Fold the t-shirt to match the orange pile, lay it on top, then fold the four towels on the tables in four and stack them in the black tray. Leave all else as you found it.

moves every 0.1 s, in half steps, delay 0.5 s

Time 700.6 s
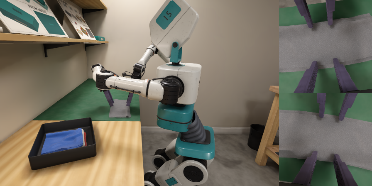C517 R481602506473596499495500600042e533503565 L454603505534594501505500400040e458541434

R499510502501500503500 L499510502
R497512501 L501512503
R500512500 L501512503
R499512502 L499510502
R499510502 L499508502
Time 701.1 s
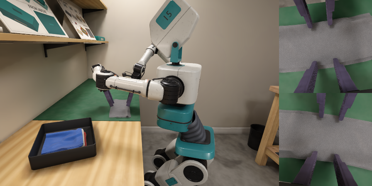C517 R481603506473596499495500600042e533503565 L454603505534594501505500400040e458541434

R499508502 L500508500502502501500
R500506500
L500502500500500500500
hold
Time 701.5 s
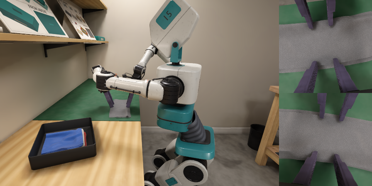C517 R481605506472596499495500600042e532504565 L454605505534594501505500400040e458543434

hold
hold
R498502499 L502502501
R497504501 L504506500
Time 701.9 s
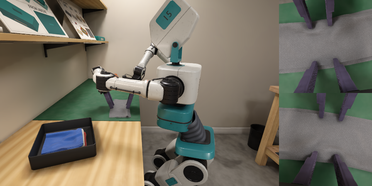C517 R480607507472596499495500600042e531505565 L453607505533594502504500400040e458543434

R497506501 L504508500
R497508501 L504510500
R497506501
R497506501500500500493 L504510500499500497495
hold
